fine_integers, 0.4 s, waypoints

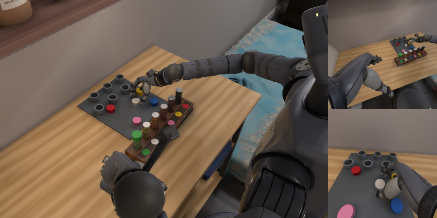R 664 -191 41, 21 45 -87, 91 -42 0, 48, tips 15 15 125, 24 78 126, 6 78 126, -10 40 66, -21 39 60. L 334 285 363, -12 -50 -86, -99 10 8, 96, tips 15 12 123, 21 -106 124, 4 -106 125, -13 -107 122, -28 -104 102. Base. Camera 144 569 907, 32 -63 -71, -87 -50 5
66363,-19146,4070,-23501,-15051,-6291,4791,1466,1524,12452,2427,7824,12572,631,7806,12566,-1028,3968,6576,-2146,3920,5960,33395,28536,36298,18036,-19532,4089,9600,1502,1196,12309,2111,-10565,12424,399,-10619,12530,-1256,-10691,12154,-2816,-10436,10223,0,0,0

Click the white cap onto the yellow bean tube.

66392,-19123,2782,-23559,-15077,-6320,4790,1479,1547,12451,2424,7828,12570,627,7810,12563,-1037,3967,6580,-2120,3920,5970,33361,28561,36299,18033,-19533,4091,9600,1500,1195,12310,2111,-10563,12425,399,-10616,12531,-1257,-10691,12154,-2817,-10435,10223,10,0,4
